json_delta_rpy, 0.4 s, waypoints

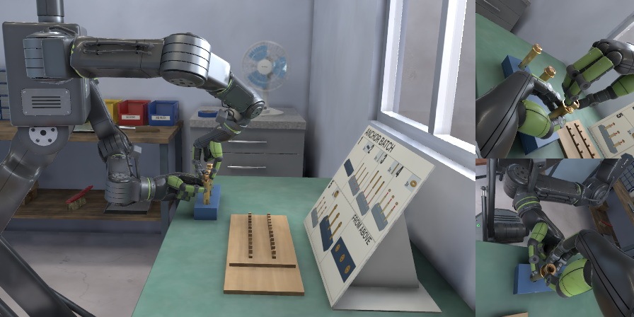R 401 -131 119, -3 -1 -100, -75 66 2, 11, tips 15 33 124, 23 61 125, 5 56 124, -10 42 56, -22 42 51. L 394 -128 80, 89 -44 -14, -44 -90 0, 12, tips 16 -32 124, 24 -59 126, 6 -59 125, -10 -43 56, -22 -42 51. Base. Camera 186 -1312 441, 24 94 -23, 97 -24 2

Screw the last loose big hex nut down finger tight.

{"right": {"position": {"x": -1.2, "y": -0.1, "z": 0.7}, "rotation": {"roll": -0.2, "pitch": -0.1, "yaw": -21.0}, "grip": 0.00, "thumb": {"thumb_x": 1.9, "thumb_y": 17.8, "thumb_z": -5.9}, "index": {"index_x": -1.5, "index_y": -11.8, "index_z": -4.3}, "middle": {"middle_x": -0.1, "middle_y": -7.3, "middle_z": -3.5}, "ring": {"ring_x": -0.1, "ring_y": 0.6, "ring_z": 0.0}, "little": {"little_x": 0.4, "little_y": 0.0, "little_z": -0.2}}, "left": {"position": {"x": -0.1, "y": 0.1, "z": -1.1}, "rotation": {"roll": 0.1, "pitch": 0.1, "yaw": 0.1}, "grip": 0.00, "thumb": {"thumb_x": -1.1, "thumb_y": -16.0, "thumb_z": -6.0}, "index": {"index_x": -2.0, "index_y": 10.8, "index_z": -3.7}, "middle": {"middle_x": -0.7, "middle_y": 7.8, "middle_z": -3.5}, "ring": {"ring_x": -0.1, "ring_y": -0.3, "ring_z": -0.2}, "little": {"little_x": 0.5, "little_y": 0.4, "little_z": 0.9}}, "base": {"forward": 0.1, "left": 0.0, "turn_left": 0.0}}
